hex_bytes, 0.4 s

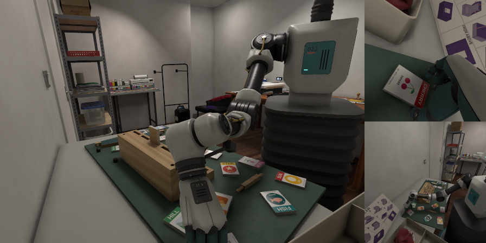R 43 350 293, 0 100 -1, 27 -1 -96, 43, tips 15 7 124, 15 87 126, 6 43 74, -10 40 66, -22 39 60. Base. Camera 387, -1 29 96, 100 4 0

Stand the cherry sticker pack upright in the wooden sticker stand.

7F980085E8008008008E9800800800800800800800800800800800800800800800800800800
